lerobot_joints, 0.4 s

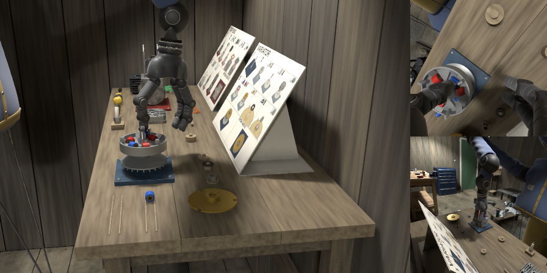R joints 120 13 -116 113 -69 27 139, 620 10 108, -12 -12 -99, 69 71 -17, 89, tips 0 -56 176, 15 55 178, -15 55 178. Torso joints 571. Base. Camera 827 -1050 456, -9 94 -34, 100 9 0
{"j1.pos": 119.6, "j2.pos": 13.5, "j3.pos": -116.3, "j4.pos": 112.8, "j5.pos": -68.9, "j6.pos": 26.6, "j7.pos": 139.0, "grip.pos": 58, "thumb_x.pos": 0.0, "thumb_y.pos": -55.8, "thumb_z.pos": 176.4, "index_x.pos": 15.2, "index_y.pos": 55.2, "index_z.pos": 178.2, "middle_x.pos": -15.2, "middle_y.pos": 55.3, "middle_z.pos": 178.1, "t1.pos": 571.3, "forward.pos": 0.0, "left.pos": 0.0, "turn_left.pos": 0.0}

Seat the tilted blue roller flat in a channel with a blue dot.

{"j1.pos": 120.7, "j2.pos": 14.3, "j3.pos": -115.4, "j4.pos": 113.2, "j5.pos": -69.3, "j6.pos": 27.7, "j7.pos": 139.2, "grip.pos": 43, "thumb_x.pos": 0.0, "thumb_y.pos": -43.3, "thumb_z.pos": 170.4, "index_x.pos": 15.2, "index_y.pos": 42.9, "index_z.pos": 172.6, "middle_x.pos": -15.2, "middle_y.pos": 43.0, "middle_z.pos": 172.6, "t1.pos": 571.5, "forward.pos": -0.1, "left.pos": 0.0, "turn_left.pos": 0.0}
